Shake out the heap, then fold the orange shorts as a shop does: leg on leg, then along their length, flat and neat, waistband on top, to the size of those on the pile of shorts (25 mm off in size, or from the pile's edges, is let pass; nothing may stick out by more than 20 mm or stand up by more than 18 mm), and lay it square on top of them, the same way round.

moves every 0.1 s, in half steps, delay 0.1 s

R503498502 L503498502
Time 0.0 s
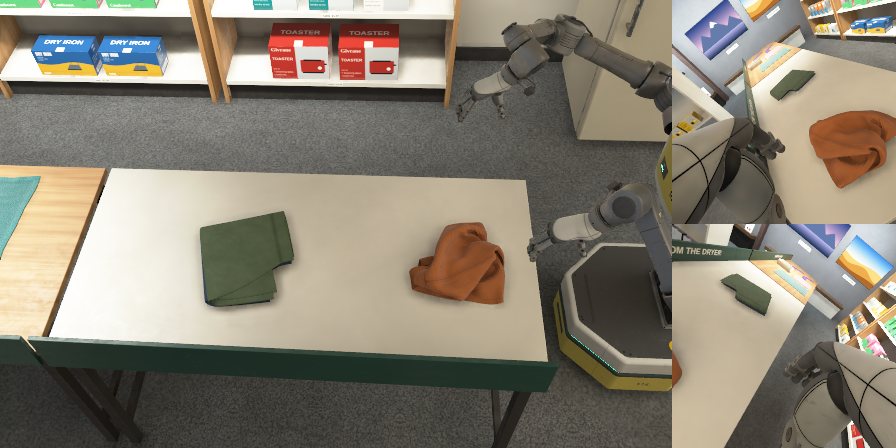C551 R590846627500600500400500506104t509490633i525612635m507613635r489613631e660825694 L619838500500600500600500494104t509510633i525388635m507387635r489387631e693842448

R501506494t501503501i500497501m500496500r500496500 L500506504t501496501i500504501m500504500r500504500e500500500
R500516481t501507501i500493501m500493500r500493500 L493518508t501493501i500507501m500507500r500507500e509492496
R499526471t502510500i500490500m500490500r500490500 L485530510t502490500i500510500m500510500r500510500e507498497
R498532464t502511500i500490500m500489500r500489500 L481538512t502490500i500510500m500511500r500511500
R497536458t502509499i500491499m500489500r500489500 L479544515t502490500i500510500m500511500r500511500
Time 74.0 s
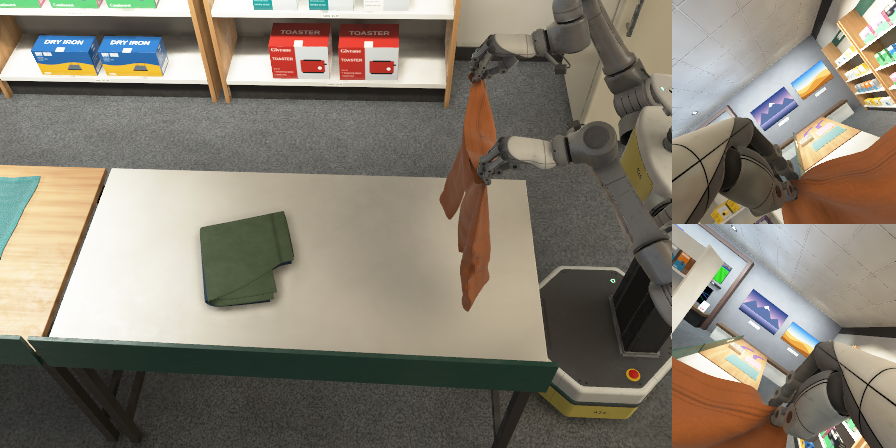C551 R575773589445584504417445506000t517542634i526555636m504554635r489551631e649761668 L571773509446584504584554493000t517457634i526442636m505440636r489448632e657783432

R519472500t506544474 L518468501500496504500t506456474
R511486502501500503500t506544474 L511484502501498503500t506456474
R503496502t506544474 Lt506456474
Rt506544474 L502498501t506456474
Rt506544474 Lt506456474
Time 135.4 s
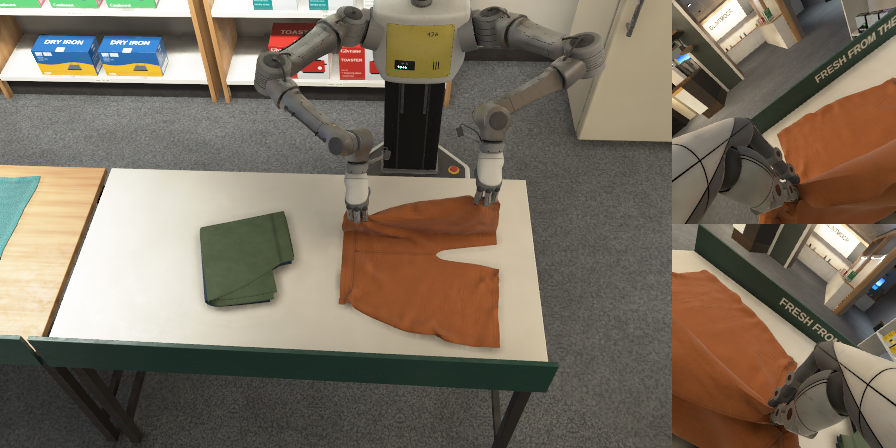C551 R499886561500600500492500400000t517544635i527554636m506554635r489551632e437816643 L582861555500600500507500600000t517458635i526445636m504448634r489449631e657801634

Rt507545473 Lt507453472 B548500499
Rt507545473 Lt507453472 B546500500
Rt507545473 Lt507453472 B541500500
Rt507545473 Lt507453472 B535500500
Rt507545473 Lt507453472 B527500500
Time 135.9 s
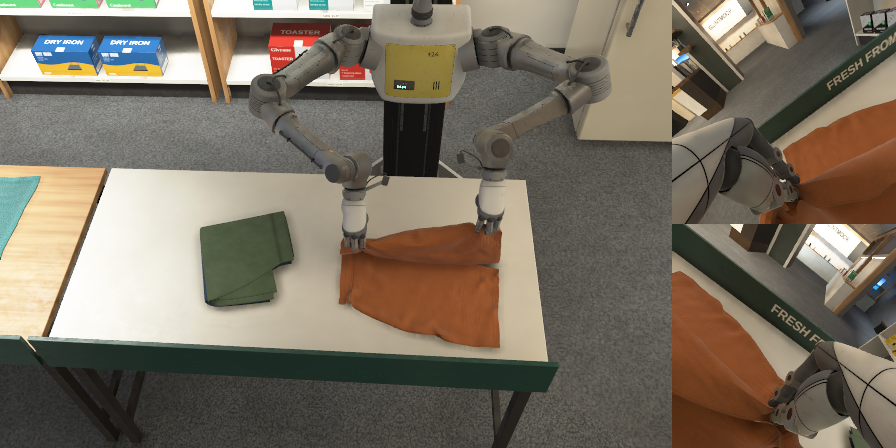C551 R497886539500600500492500400000t517544635i527554636m506554635r489551632e434816621 L580861532500600500507500600000t517458635i526445636m504448634r489449631e655800612

Rt507545473 Lt507453472 B517500500
Rt507545473 Lt507453472 B507500500
Rt507545473 Lt507453472
Rt507545473 Lt507453472
Rt507545473 Lt507453472
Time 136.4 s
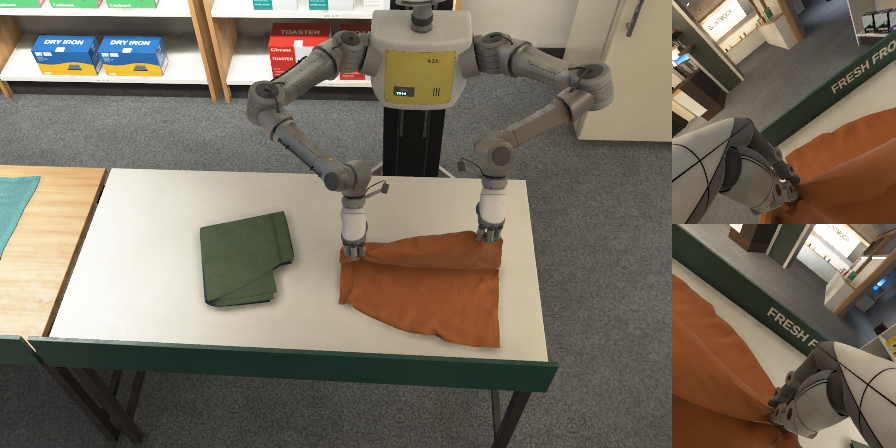C551 R497885535500600500492500400000t517544635i527554636m506554635r489551632e434816617 L580861529500600500507500600000t517458635i526445636m504448634r489449631e655800608

Rt507545473 Lt507453472
Rt507545473 Lt507453472
Rt507545473 Lt507453472
Rt507545473 Lt507453472
Rt507545473 Lt507453472
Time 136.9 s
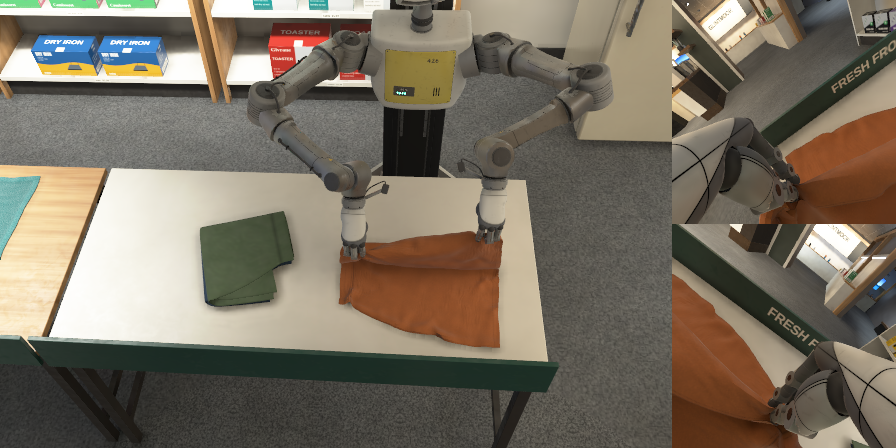C551 R497885535500600500492500400000t517544635i527554636m506554635r489551632e434816617 L580861529500600500507500600000t517458635i526445636m504448634r489449631e655800607

Rt507545473 Lt507453472
Rt507545473 Lt507453472
Rt507545473 Lt507453472
Rt507545473 Lt507453472
Rt507545473 Lt507453472
Rt507545473 Lt507453472
Rt507545473 Lt507453472
R500500500t507545473 L499502497t507453472
R499502497t507545473 L499508490t507453472
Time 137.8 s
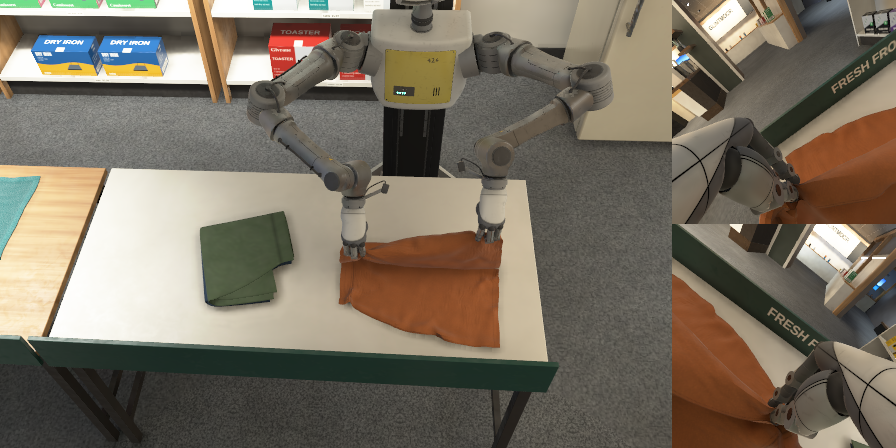C551 R497885535500600500492500400000t517544635i527554636m506554635r489551632e434816617 L580861529500600500507500600000t517458635i526445636m504448634r489449631e655800607

R500506493503500499500t507545473 L500516481t507453472
R501508491t507545473 L500520477t507453472
R501510491503500499500t507545473 L499522474t507453472
R499510490504500500500t507545473 L498522473t507453472
R500510488t507545473 L497526470t507453472
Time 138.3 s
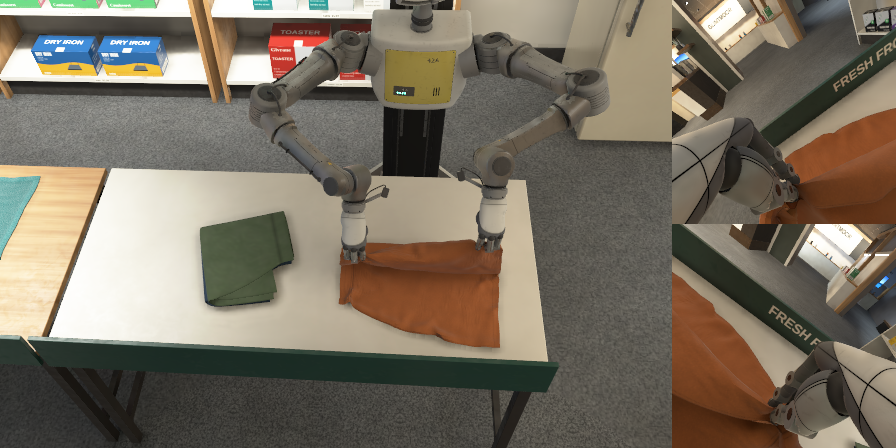C551 R497887533500600502492502400000t517544635i527554636m506554635r489551632e436817616 L580866523500600500507500600000t517458635i526445636m504448634r489449631e652804605

R501512487503500499500t507545473 L498528468t507453472
R499514486503500499500t507545473 L497530466t507453472
R498514487504500500500t507545473 L497532466t507453472
R498514487504500500500t507545473 L497532466t507453472
R499514486504500500500t507545473 L497534466t507453472e469528479
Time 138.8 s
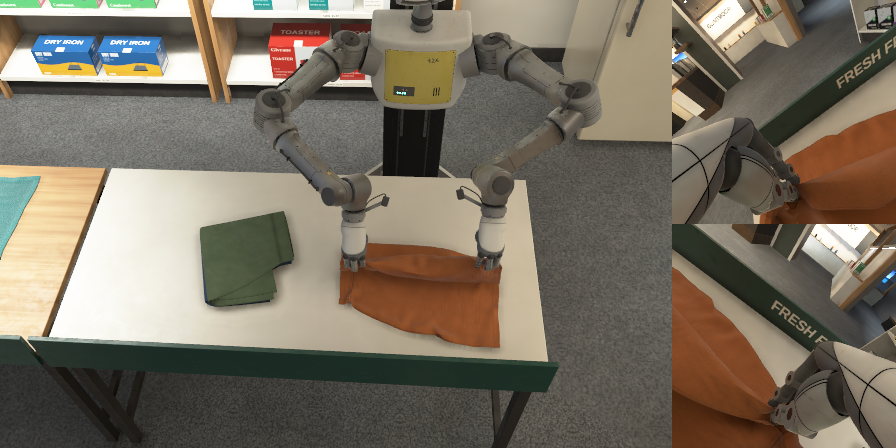C551 R497892528500600507492507401000t517544635i527554636m506554635r489551632e439821612 L579875513500600500507500600000t517458635i526446636m504448634r489449631e646811599

R499516486503500499500t506545473 L497536466t507453472e469526481
R499516486503500499500t506545473 L497536466t507453472
R498516487505500499500t506545473 L499536467t507453472
R499516486505500499500t506545473 L496538467t507453472
R499518486505500499500t506545473 L496536467t507453472
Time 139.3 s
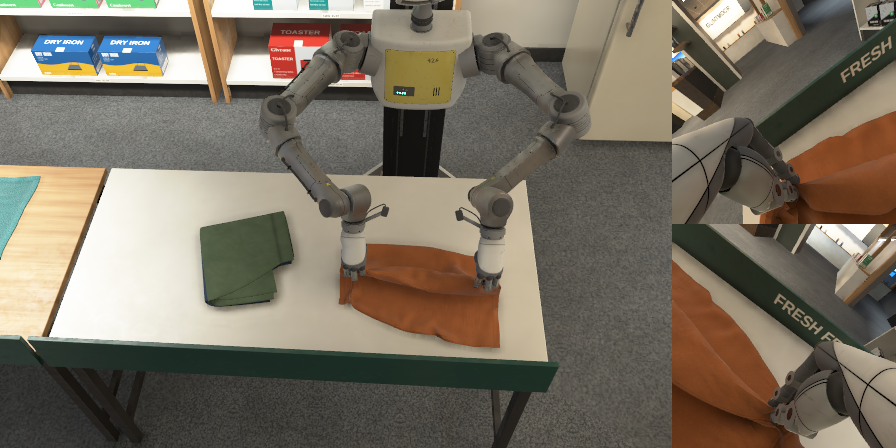C551 R497896524501599511493511401000t517544635i527554636m506554635r489551632e443826609 L579885503500600501507499600000t517458635i526446636m504448634r489449631e639818595

R498516487505500499500t506545473 L497538470t507453472
R498516487507500500500t506545473 L497536470t507453472
R498516487t506545473 L499536471t507453472
R500516488504500500500t506545473 L498536473t507453472
R499516490504500500500t506545473 L497534475t507453472
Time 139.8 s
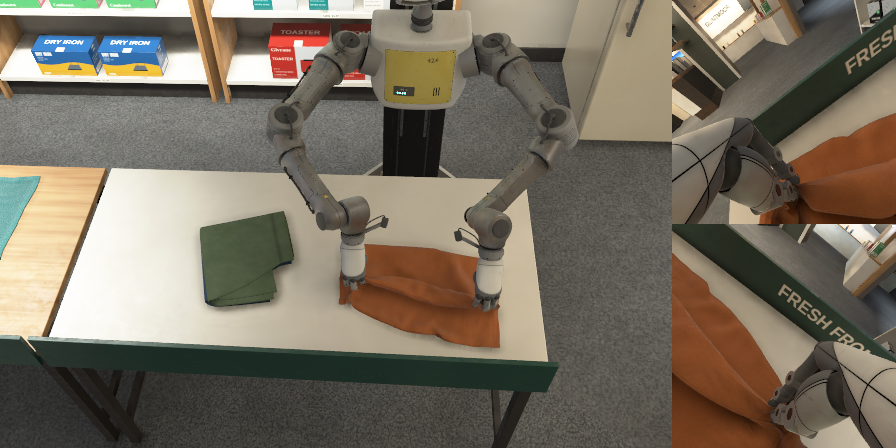C551 R497901521501599516493517402000t517544635i527554636m506554635r489551632e447829607 L578894495500600501507499600000t517458635i526446636m504448634r489449631e633825592

R499514490505500499500t506545473 L497532477t507453472e460532489
R499514490504500500500t506545473 L499530478t507453472e461530491
R498512492504500500500t506545473 L498528480t507453472e459530491
R501512494504500500500t506545473 L499526483t507453472
R500512493t506545473 L499524486t507453472
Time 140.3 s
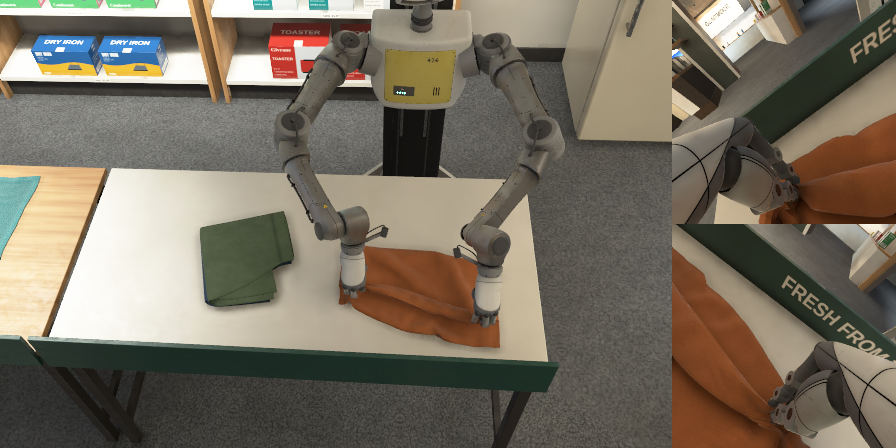C551 R496905518502598521493521403000t517544634i527554636m506554635r489551632e452833605 L577903489500600500507500600000t517458635i526445636m504448634r489449631e625832590

R501508494503500499500t506545473 L500520488t507453472
R499506497t506545473 L500514493t507453472
R499502502t506545473 Lt507453472
Rt506545473 Lt507453472
Rt506545473 Lt507453472
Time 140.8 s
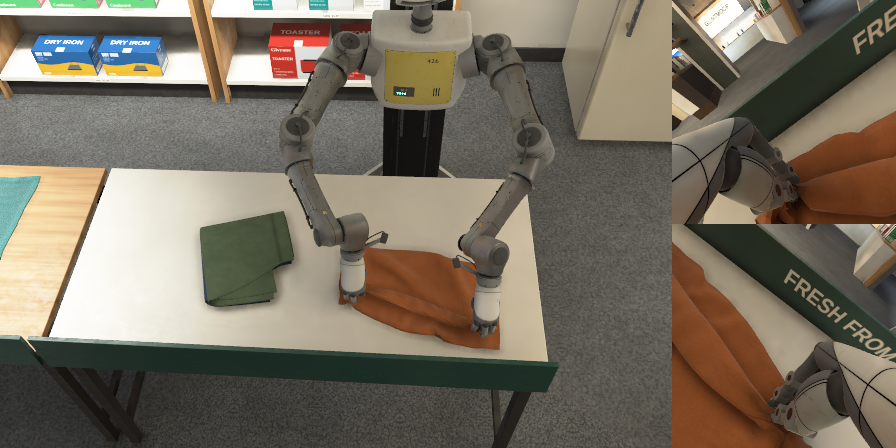C551 R496908516502597524493524403000t517544634i527554636m506554635r489551632e454836604 L577908485500600500507500600000t517458635i526445636m504448634r489449631e620837589

Rt506545473 L502498504t507453472
Rt506545473 Lt507453472
Rt506545473 Lt507453472
Rt506545473 Lt507453472
Rt506545473 L502498504t507453472
Rt506545473 Lt507453472
Rt506545473 Lt507453472
Rt506545473 Lt507453472
Rt506544474i491474486r500501500 Lt507454473i491527486
R501498503497500501500t503531484i494484492m500496496r500507501 Lt504467483i495515492m502504496r500494501
R502498501495500501500t499502497i499506499m501512500r500518501 L500498504497502501500t499496496i499494499m501488501r500481502
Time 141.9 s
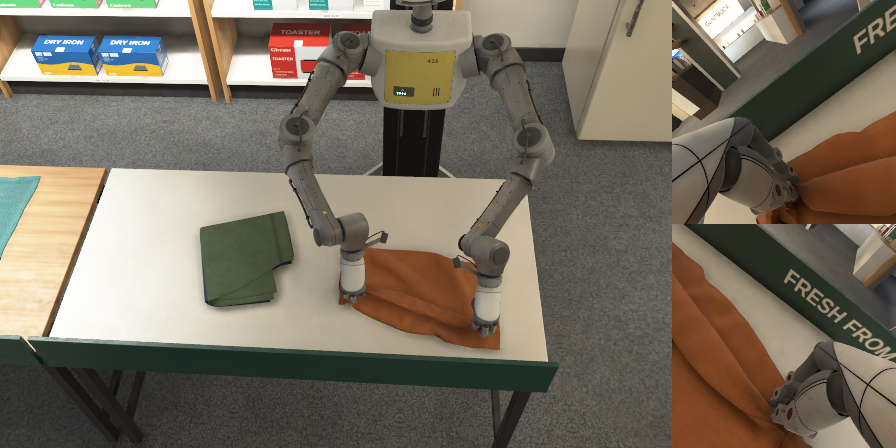C551 R496908516502597523493523403000t517544634i527554636m506554635r489553632e454836604 L578908485500600500507500600000t517457635i527446636m504447634r489448631e620837589

R500498500493500500500t497481500i500520501m501519500r500526500 L500500504t497517499i499478500m501475502r500470502
R500498500490500501500t496476500i498524499m501517500r500522500 L501500505495500501500t496523500i497476500m501478501r500479500
R499500502488500500500t496475501i498521499m500516500r500512499 Lt496524501i498479499m502483500r500489498
R502500501488498500500t498490500i498509499m500509500 L501498503496500500500t498510500i498492499m501494499
R499500502490500501500t500498500i499501500m500505500 Lt500501500i499499500m500499500
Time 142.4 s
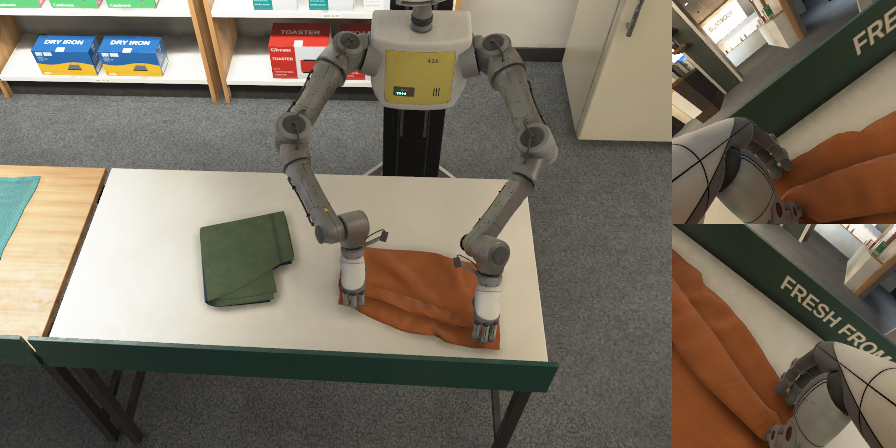C551 R496908515501599515493515401042t514521634i525580635m506578635r489579632e451835605 L578908485500600496507504600043t514479634i525419635m507420635r489421631e622837589

R499498502493500500500 L498500503497500501500m500501500
R501498503496500500500t500501500
Li500501500
R501498503
hold
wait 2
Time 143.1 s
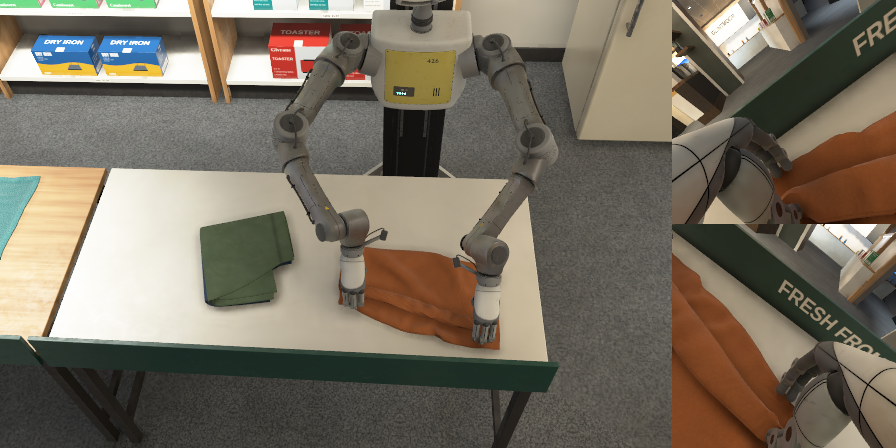C551 R496909515501599511493511401040t514522634i524579635m507579635r489579632e450834606 L577908485500600495507505600040t514477634i525421635m507421635r489421631e622838589

hold
L500496504
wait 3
R500498500497500501500 L501498503497500501500
R499498497495500501500 L502498501495500501500
R499498497492500502500 L501498498495500501500
R499498497490500501500 L500498496493500500500
R499500495490500501500 L500498496493500500500
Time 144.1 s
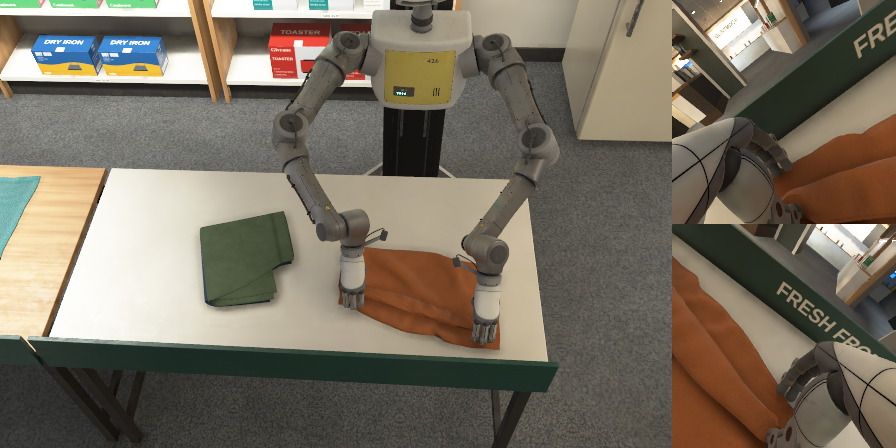C551 R496909514500600507493507400040t514522634i524579635m507579635r489579632e449834606 L577908484499600492507508599040t514477634i525421635m507421635r489421631e623838589

R499500495490500501500 L502500497493500500500
R500500493490500501500 L501500494492500502500
R500498493488500500500 L501500494490500501500
R498498492487500502500 L501498494490500501500
R496498491487500502500 L501498491490500501500
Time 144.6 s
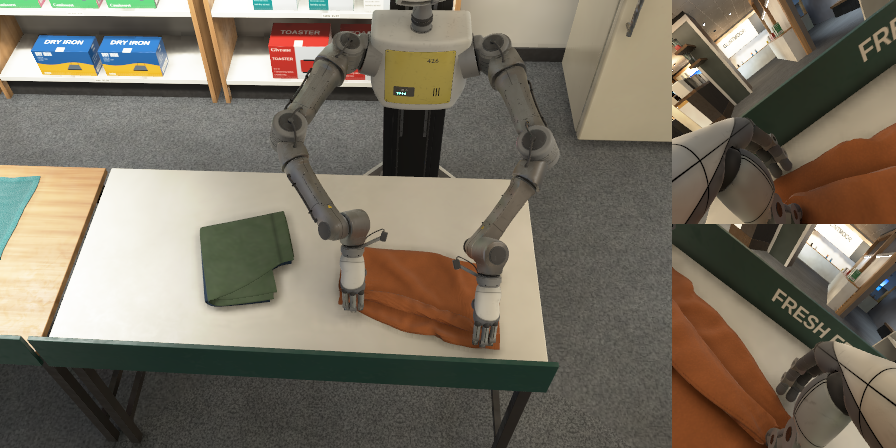C551 R496909511500600498493498400040t514522634i524579635m507579635r489579632e448834606 L577909481499599485507515599040t514477634i525421635m507421635r489421631e624841590

R499498490487500502500 L501498491490500501500
R497500489487500502500 L501500491493500500500
R497498486490500501500 L500498488495500501500
R496498484495502501500 L499498486495500501500
R497498482495502501500 L500498484
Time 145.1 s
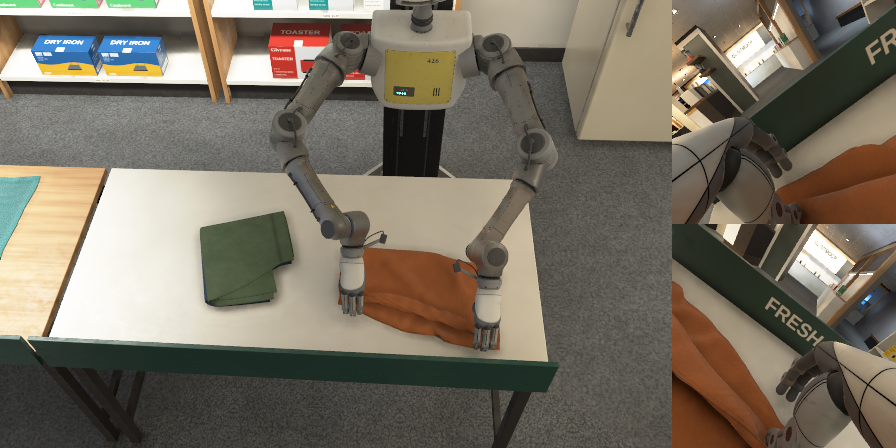C551 R495909507499599488493488401040t514522634i524579635m507579635r489579632e449834606 L577908477498598478507522597040t514477634i525421635m507421635r489421631e622844590

R498498480495500501500 L501498482496500500500
R495498481494500499500 L499496483496500500500
R495498481494500499500 L500496484496500500500
R497496482493500500500 L498496487496500500500
R498496485495500501500 L501496491495500501500
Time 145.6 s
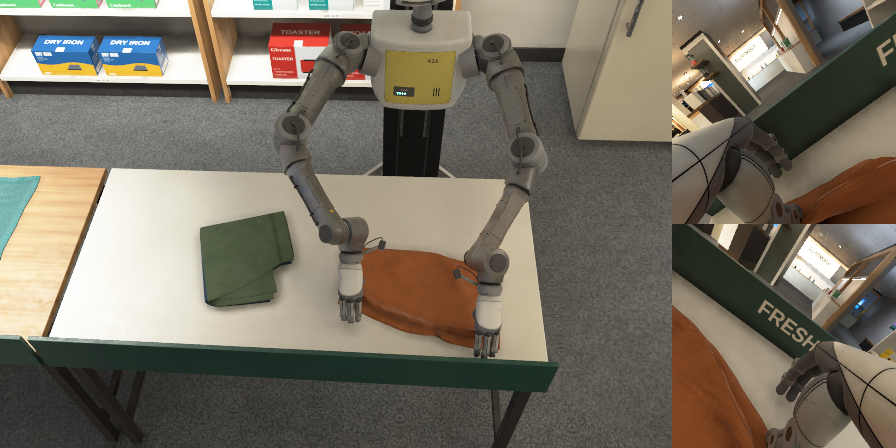C551 R494909500499599483493483402040t514522634i524579635m507579635r489579632e452836605 L577908471498597475507525597040t514477634i525421635m507421635r489421631e615847589

R498496487495500501500 L501496494495500501500
R499496490495500501500 L502496497496500500500
R500494496 L499494502
R501492498497500501500 L499492506
R503486499 L500484507
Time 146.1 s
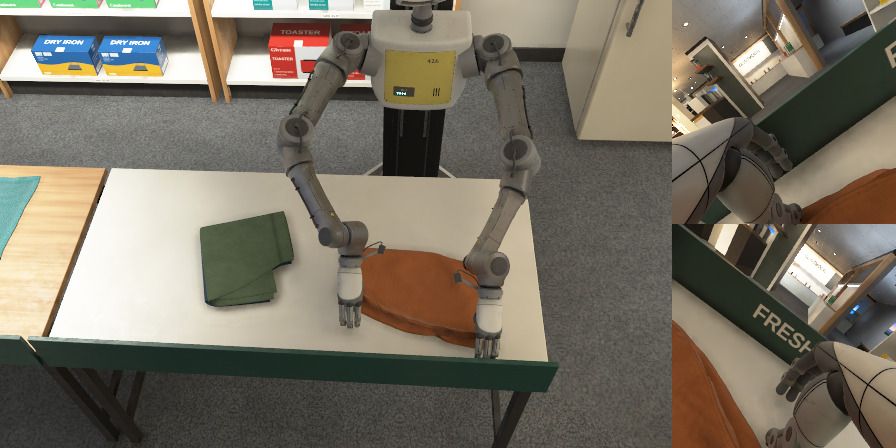C551 R493909497498598480493480402040t514522634i524579635m507579635r489579632e453837604 L577908469498596473507527596040t514477634i525421635m507421635r489421631e612848589

R504480500 L499480509
R506474501 L497474510
R507470500 L495472509e492482498
R507466500 L495468509
R509464501 L494466510
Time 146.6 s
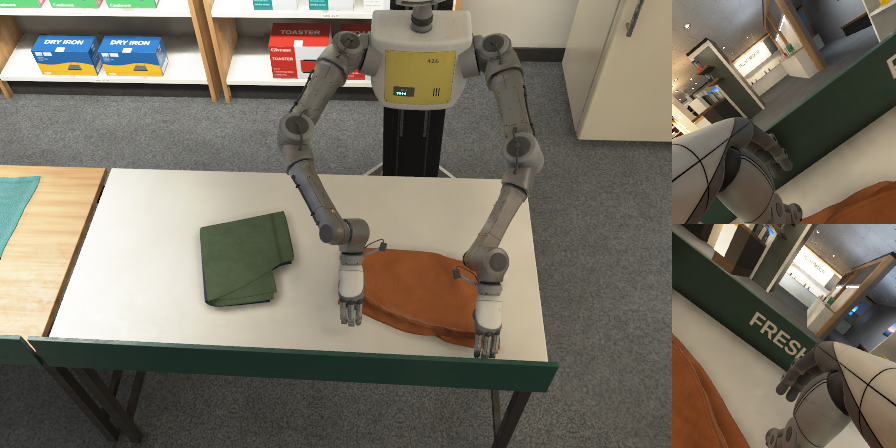C551 R494903496498598479493479402040t514522634i524579635m507579635r489579632e454833604 L576903469498596473507528596040t514477634i525421635m507421635r489421631e614843589

R508466502 L494466510
R510466503 L494468510
R509466501 L495468511
R509468501 L495468511
R508472502 L495472511
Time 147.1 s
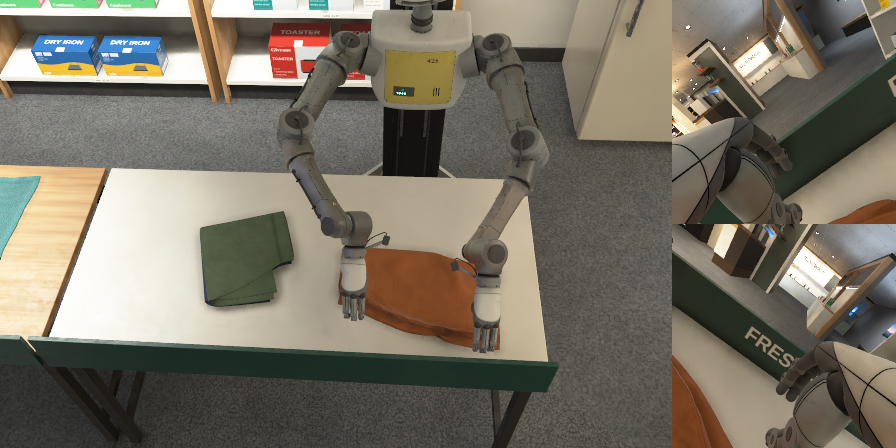C551 R496895496498598479493479402040t514522634i524579635m507579635r489579632e454830604 L574895470498596472507528596040t514477634i525421635m507421635r489421631e617839588

R507476504 L497478510
R503484502 L498486508
hold
hold
hold
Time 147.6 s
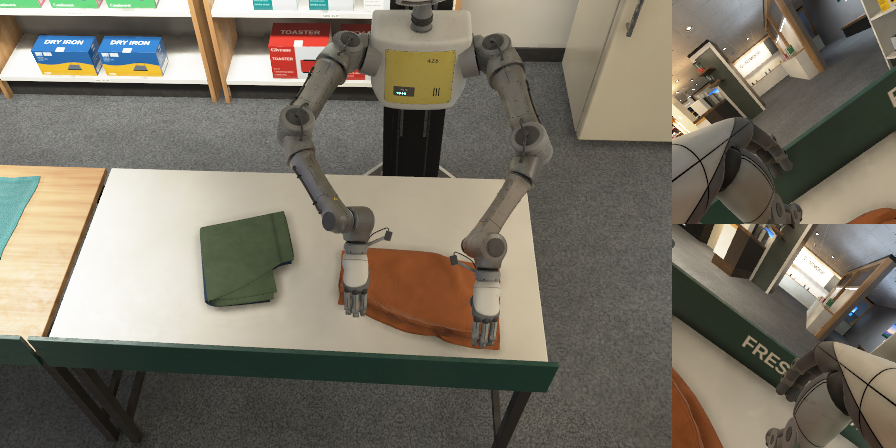C551 R497891495498598479493479402040t514522634i524579635m507579635r489579632e455828604 L573891471498596473507528596040t514477634i525421635m507421635r489421631e618836589

R501498522t499496500i501504500m500504500r500505500 L505498519t499504500i500496500m500496500r500496500
R499498539t499493500i501508500m500508500r500508500 L509496536502500501500t499507500i500493500m500493500r500492500
R500496554501500498500t498490500i500511500m500510500r500511500 L515496549503500499500t498510500i500490500m500490500r500490500
R500496561503500499500t498489500i500511500m500511500r500511500 L515496556504500500500t498511500i500489500m500489500r500489500
R499498567504500500500t498489500i500511500m500511500r500511500 L516500561507500500500t498511500i500489500m500489500r500489500
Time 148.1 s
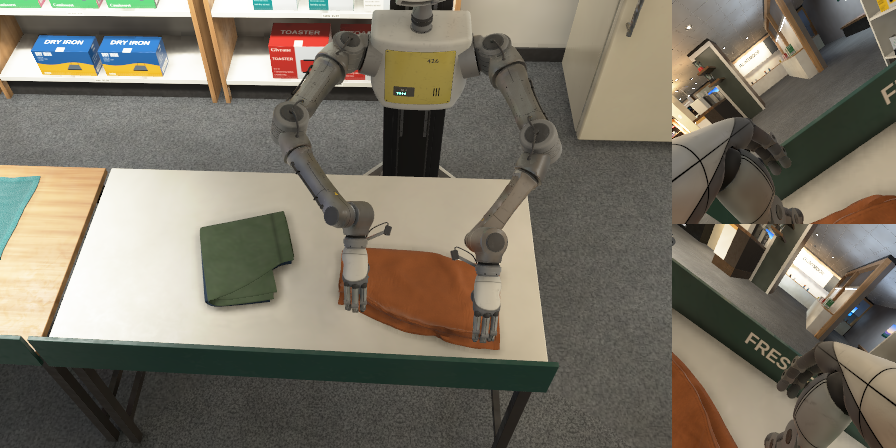C551 R497891502498598479493479403054t513516634i525586635m507586635r489586632e449825606 L575891477498596473507527596052t513483634i525415635m507415635r489414631e626834590

R499498572t498489500i500511500m500511500r500511500 L517500564507500500500t498511500i500489500m500489500r500489500e550478514
R498498576505500499500t498489500i500511500m500511500r500511500 L518500567507500500500t498511500i500489500m500489500r500489500e547476515
R498498581t498489500i500511500m500511500r500511500 L521498569507500500500t498511500i500489500m500489500r500489500e548478517
R498500581t498489499m500511500r500511499 L520500571507500500500t498511499i500490500m500489500r500490500e545482518
R499500579504500500500t499491499i500506500m500509500r500509499 L518500570507500500500t499510499i500492500m500490500r500491500
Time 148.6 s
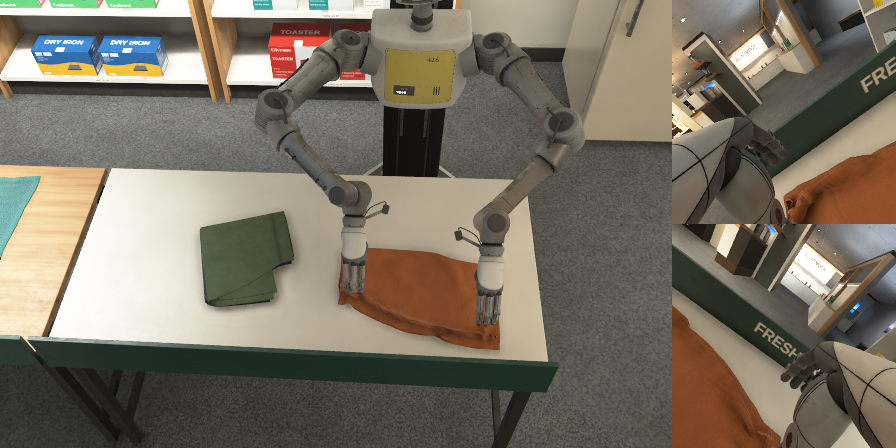C551 R497891520499598481492481402089t510499634i525604636m507603635r488604632e438819613 L579891493498597478507522597087t510501634i525397636m507397635r489397631e641828595

R498496576i500506499 L518498567507500500500i500495499r500494500
R499498574505498499500 L519498565507500500500
R500498570 L516498561507500500500
R498498564504500500500 L515500556507500500500i500496499r500499500
R499498556504500500500 L513500548505500499500
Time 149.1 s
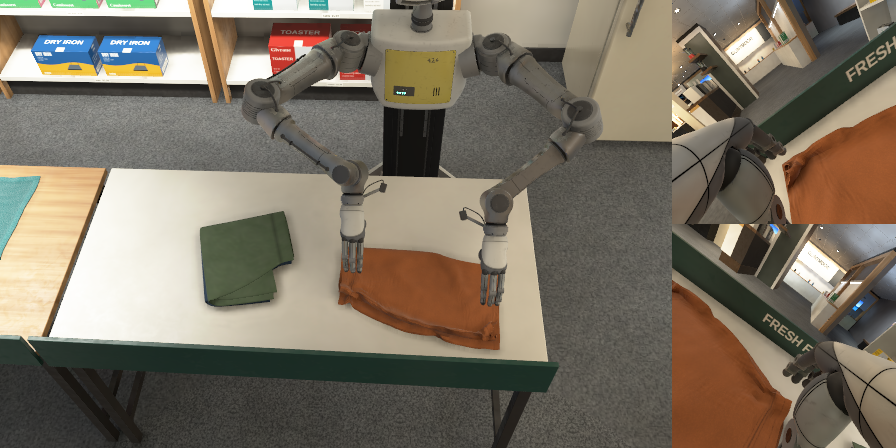C551 R496891539500599484493484402104t509490633i525612635m507612635r488613631e430816620 L583890510498598482507518598104t509510633i525392636m507388635r488387631e654825601

R501500545504500500500 L511500540505500499500e514486511
R501500526e498494503 L506500525
hold
R499498502 L501498503
hold
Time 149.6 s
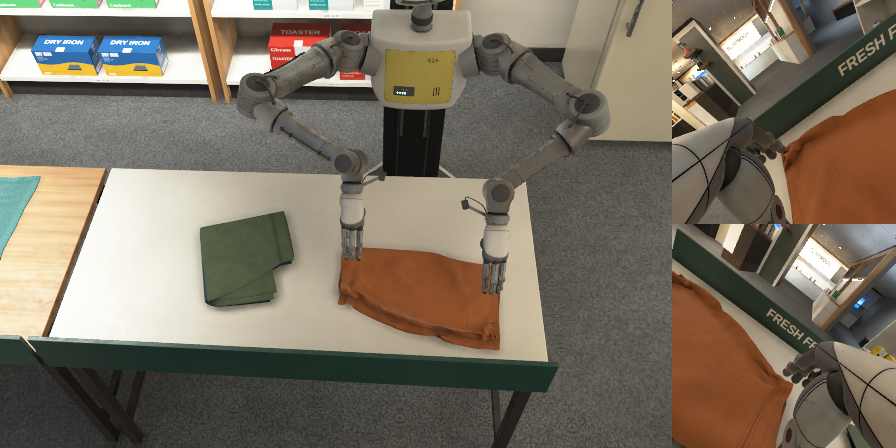C551 R496890548499599485493485401104t509490633i525613635m507612635r488613631e427814623 L585891518499599485507515599104t509510633i525388635m507387635r488387631e658822603

hold
hold
Lt501496501i500497499m500499500
R501498503 Lt504475505i501487494m500491499r500497499
Lt510436501i503470483m499476495r498485495
Lt517407481i504463474m498460484r496472487
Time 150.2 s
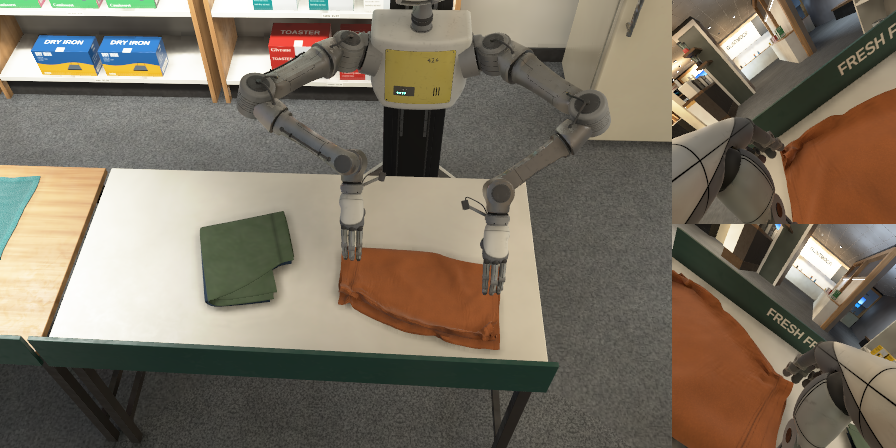C551 R496891548499599486493486401104t509490633i525613635m507612635r488613631e427814623 L586891518499599486507514599099t511497636i525382633m507382635r488385631e658822603

Lt517413467i503469475m498463482r494465479
Li502482483m499477485r495478485
Li501493492m500488490r497489491
Lm500492492r498493493
Lt501495494i500499499r499494494
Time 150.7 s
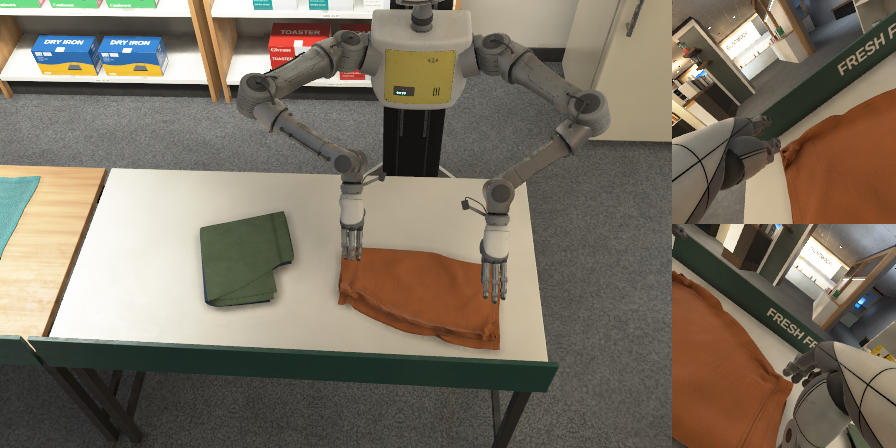C551 R496891549499599486493486401104t509490633i525613635m507612635r488613631e427814623 L586891518499599486507514599042t529400606i529345605m505339614r482349611e658822603

Rt500504501i500502500m500501500 Lt501496496
Rt504530505i501512495m500509499r500504500
Rt511568499i502527485m499524496r498516495 Li500499498
Rt518596478i503535476m498541485r496524490
Rt517586464i503532475m498537482r494534480
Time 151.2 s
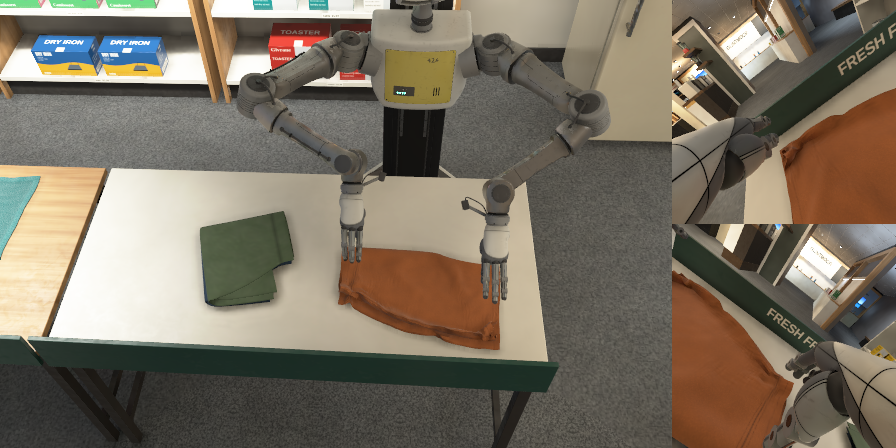C551 R496891548499599486493486401070t518550635i527636623m506637631r487628627e427814623 L586891518499599486507514599040t530396601i529346606m505334610r481344605e658822603

Ri502521480m499527481r494528479 Li500499498
Ri501508491m499513488 Li500499498
Rt502508492i500502497m500507493r498507492 Li500498497
Rt501503497
Ri500501499r500501499 Li500497497
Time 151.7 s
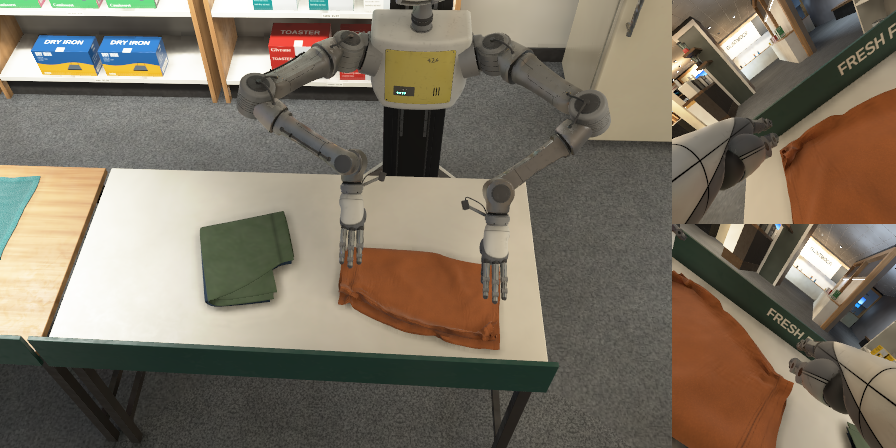C551 R496891548499599486493486401039t530604602i529654605m505665611r481656605e427814623 L586891518499599486507514599038t530396601i528348608m505334610r481344605e658822603

hold
Li500497496
Li501498497
Li500499499
R500502504 L500502504i500501500
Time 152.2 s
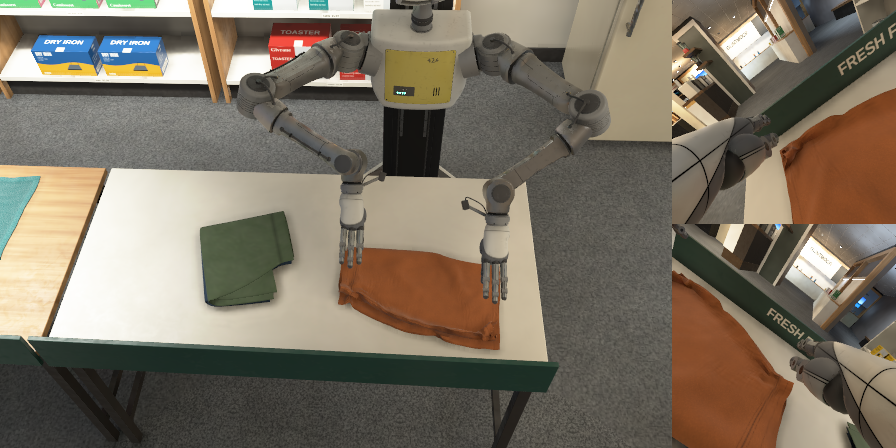C551 R496891548499599486493486401039t531605601i529655605m505665610r481656605e427814623 L586891518499599486507514599040t530396601i529344603m505334610r481344605e658822603

R502512508 L500512507
R502520513501500498500 L500520512502500501500i500501501
R502526515503500499500 L500526512503500499500
R501526514 L500528512
R501530514502500501500 L500530512503500499500
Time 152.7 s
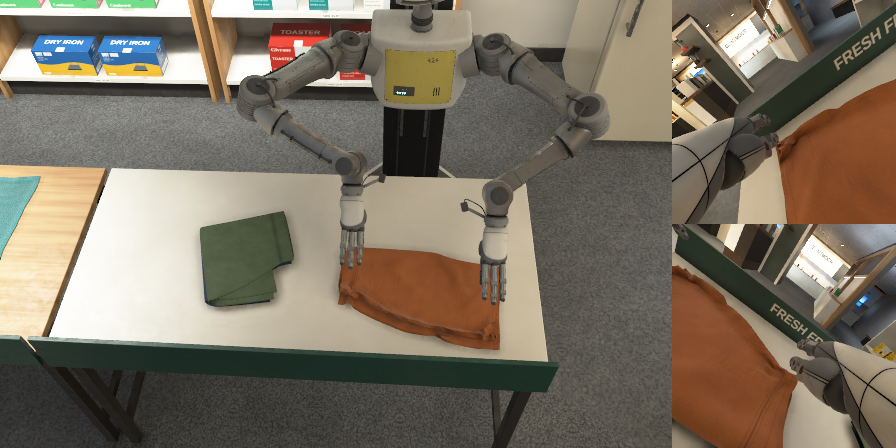C551 R496895551499599487493487401039t531605601i529655605m505665610r481656605e426816623 L585896520499599487507513599040t530396601i529345605m505334610r481344605e658824603

R501532514503500499500 L499530513
R501532514503500499500 L500532512503502499500
R502532513503500499500 L500534512
R501532510 L500532507503500499500
R500532507503500499500 L499534506504500500500
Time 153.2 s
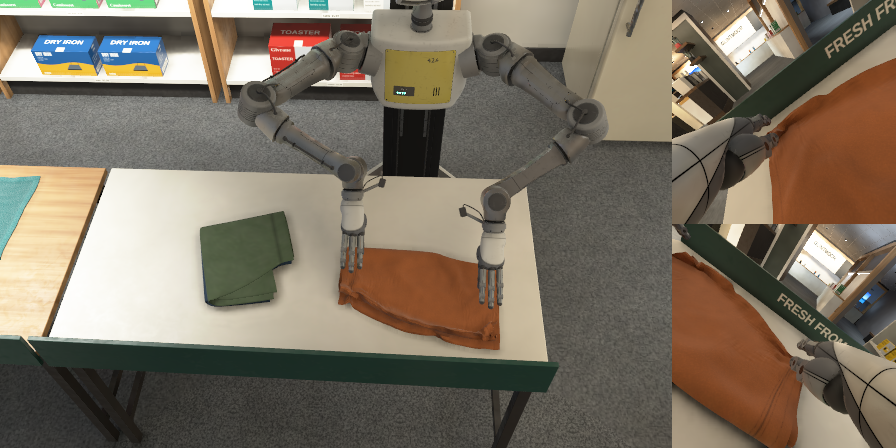C551 R496904554500599489493489401039t531605601i529655605m505665610r481656605e427821622 L585904523499599489508511599040t530396601i529345605m505334610r481344605e658829603

R501532505503500499500 L500532504
R502534504 L501532503e492518493
R502534501502500501500 L500532500
R499532497 L499532497
R497532493 L499532495
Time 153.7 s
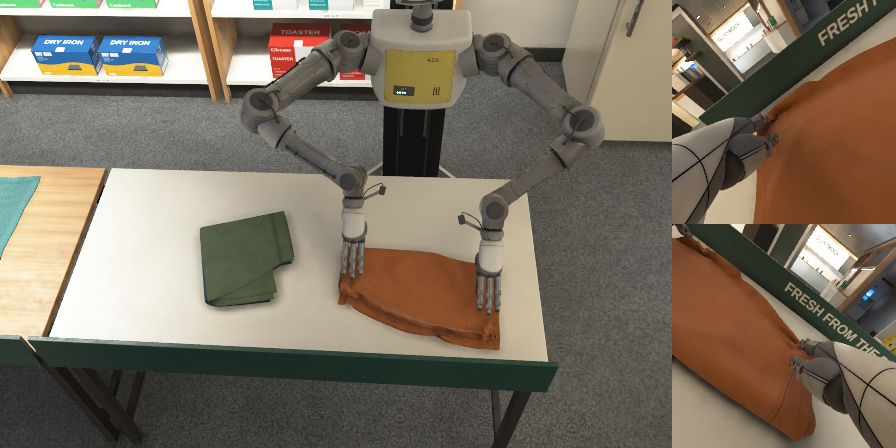C551 R496914554499600492493492401039t531605601i529655605m505665610r481656605e428827620 L585914523499600491508509599040t530396601i529345605m505334610r481344605e657835602

R498526492 L498526492
R499516490 L499516490500500500500
R499508490 L499506490
R499502490 L499502490
R498500487 L498500487
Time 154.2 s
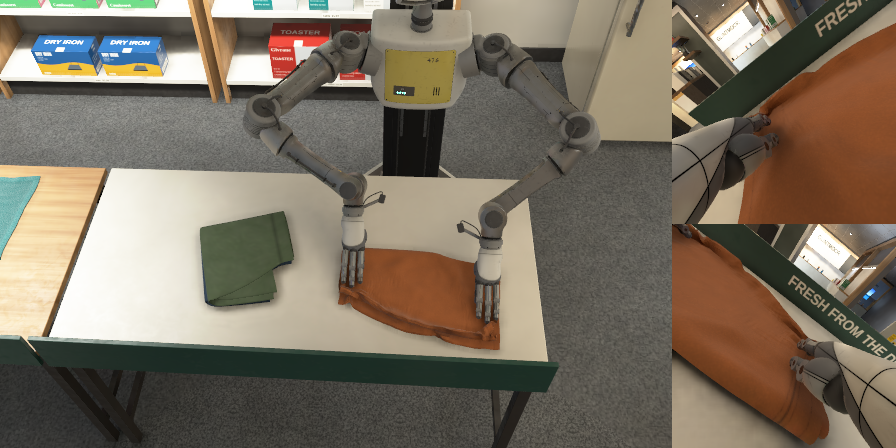C551 R496919551499600492493492401039t531605601i529655605m505665610r481656605e429830619 L585919520499600491508509599040t530396601i529345605m505334610r481344605e654839601

R499498486 L499500486
R499498486 L499498486
R498498487 L499498486500500500500
R498500487 L498498485
R498500485 L498498485
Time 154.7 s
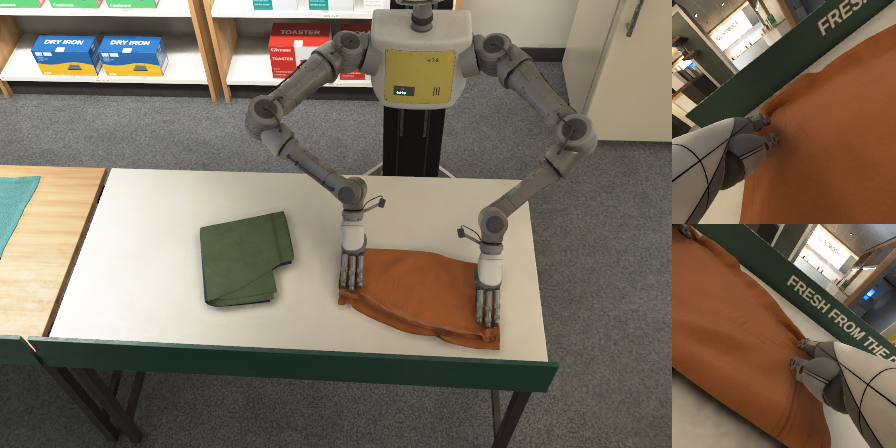C551 R496919547499600492493491401039t531605601i529655605m505665610r481656605e430831618 L585919516499600492508508599040t530396601i529345605m505334610r481344605e652839600

R498498485 L498498485
R499498486 L498498485
R499498486 L499498486e484500492
R498498487m500501499 L499496486e484498492
R498498487 L498496487e484500492
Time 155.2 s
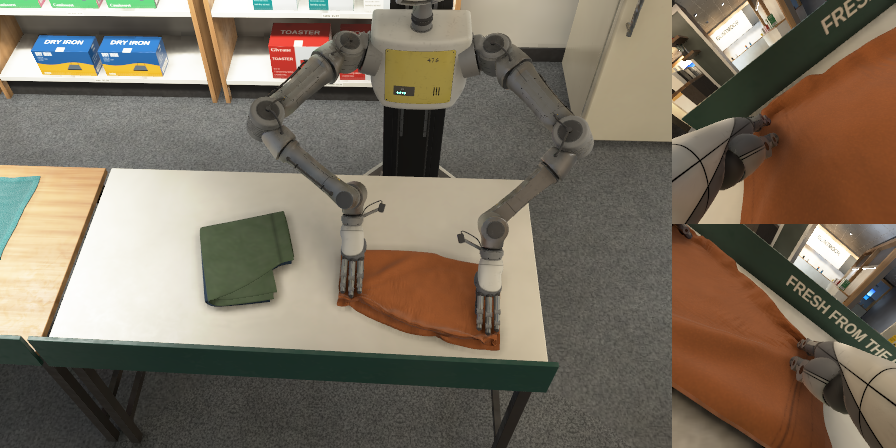C551 R495919543499600491493491401039t531605601i529655605m505665610r481656605e432831617 L585919511499600491508509599040t530396601i529345605m505334610r481344605e649840598

R499500490 L500498488
R500498493m499500500 L500498493
R499498497 L499498497
hold
hold
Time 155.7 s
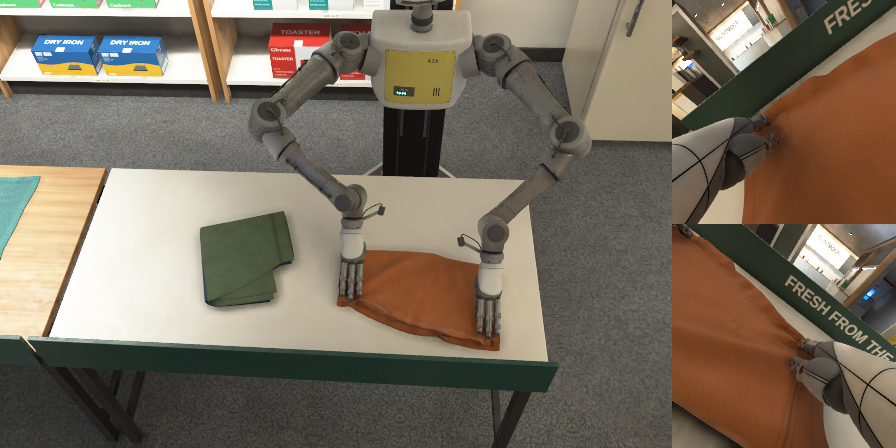C551 R495919541499600491493491401040t531605601i529655605m504666609r481656605e433831616 L584919509499600491508509599040t530396601i529345605m505334610r481344605e647839597

Rm500499501
hold
hold
L500500500
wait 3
R501500503 L501500503
R501502503 L501504503
R501506503 L501506503
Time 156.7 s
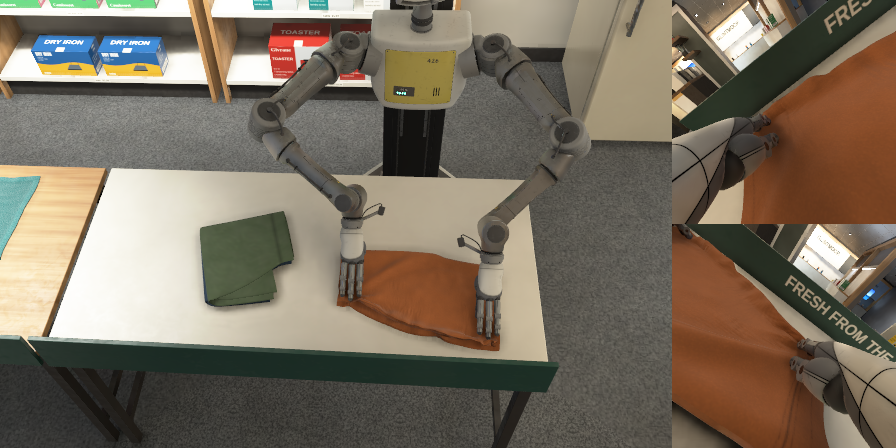C551 R495919541499600491493491401039t531605601i529655605m504666610r481656605e433832616 L584920508499600491508509599040t530396601i529345605m505334610r481344605e647840597

R500506500 L501506503
R499506502 L501506503
R501506503 L501508503
Rm501499501 L499508502
Lm500501502
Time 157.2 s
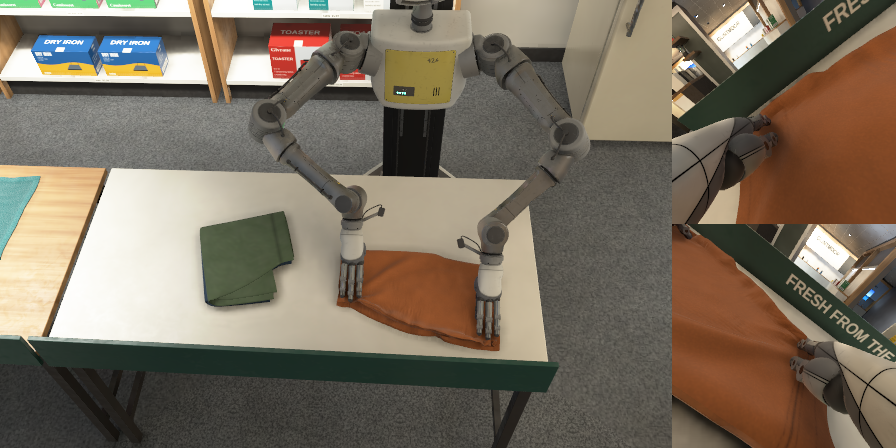C551 R495921541499600491493491401040t531605601i529655605m504667609r481657605e433833616 L584921509499600490508510599039t531395600i529345605m505333608r481343605e647842597

R500502500 L501506503m500502503
R500504500m500498503
hold
R501504503 L502506501
Rt500499501m500497504 Lt499502503m499504503
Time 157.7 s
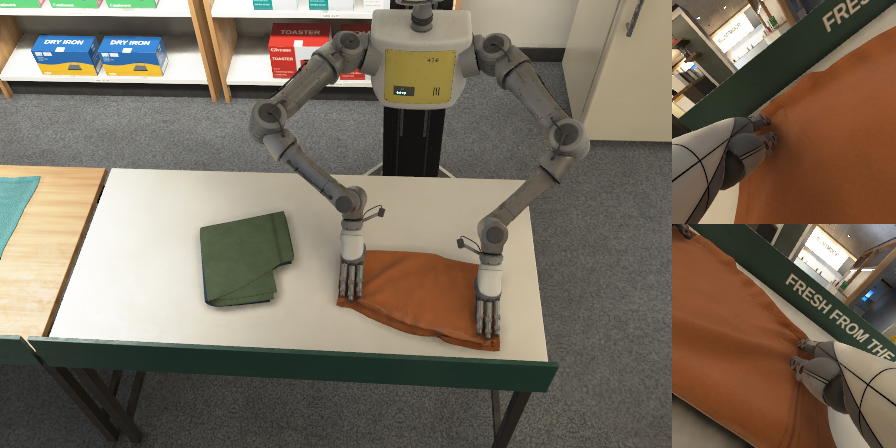C551 R495921541499600490493490401040t531605600i529655605m505667609r481657605e433833616 L584922509499599490508510599039t531394600i529345605m505333608r481343605e647842597

Lm499504504
Rm500496504r500500501
Rm500496504 Lt499503503m500504505r500501501
hold
Rm500496504 Lt499503504m500505505
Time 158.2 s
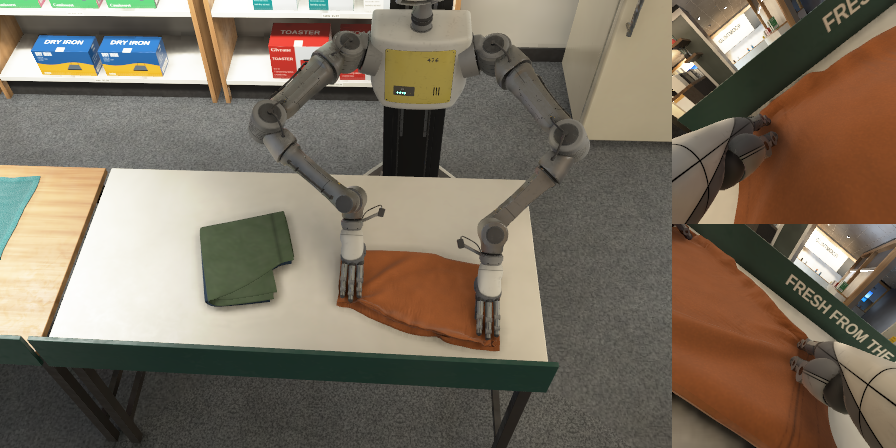C551 R495921541499599490493490401040t531605601i529655605m505667608r481657605e433833616 L584922508499599489508511599039t531395600i529345605m505333609r481344605e647842597

R501500503t500499502m500495505 L501502503
R499492502r500499500 L501494503t499503504m500505505
R499486502m500495505r500499499 L501488503
R497480501m500496505r500500499 L502482501
R497480501t500500499 L500480500
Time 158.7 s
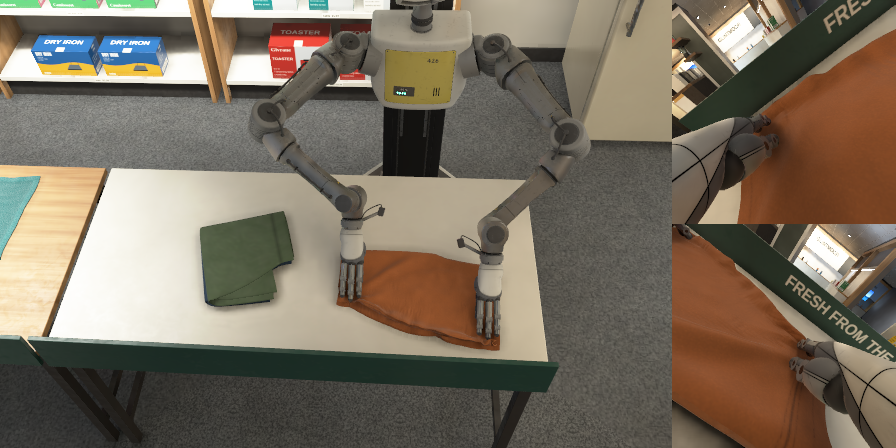C551 R495920540499600491493491401039t530604602i529655605m505664612r481656605e433832616 L584920508499600490508510599040t530397603i529345605m505336612r481344606e647841597

R497484498m500499501 L499482497t500499499r500499499
R496490495m500502498 L499490490t501498498m500497498
R494494487m500503496 L498494480m500496497
R494498482m500503497 L497498477t500499498m500497497
R496500484t500501500m500502498 L498500480t500499499
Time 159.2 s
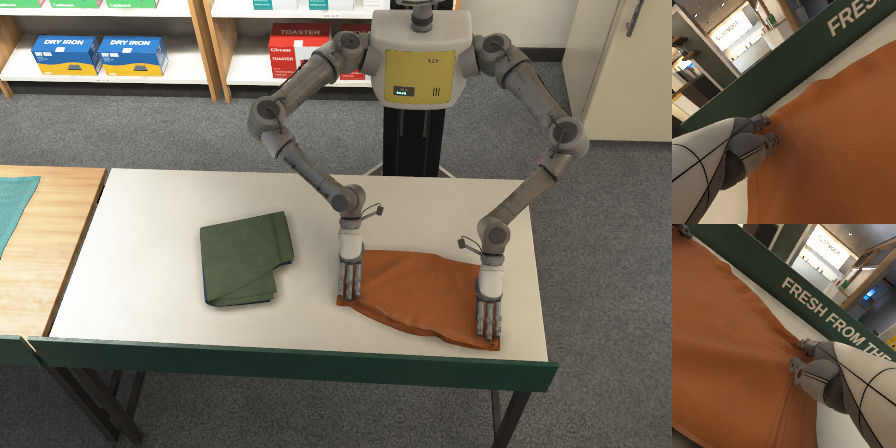C551 R494917538499600492493492401040t530604601i529655605m505665611r481657605e433830616 L584918504499600492508508599040t530396602i529345605m505334611r481343605e645839596

R498506492 L498504487m500499499
R499512497 L499510495m500500499
R500516500 L501516498
R500516500 L500518500
R500514500 L502514501
